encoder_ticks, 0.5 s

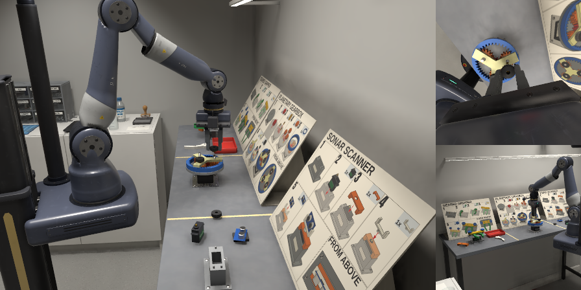R joints -2 23 98 0 59 -63, 445 13 133, 0 0 -100, 91 -42 -1, 29. Torso joints 513. Base. Camera 71 -1026 529, 33 88 -33, 94 -35 -1
2027,2307,3165,2050,2722,1328,29,513,0,0,2048

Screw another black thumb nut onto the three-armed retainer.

2014,2330,3163,2048,2704,1300,20,513,0,0,2048
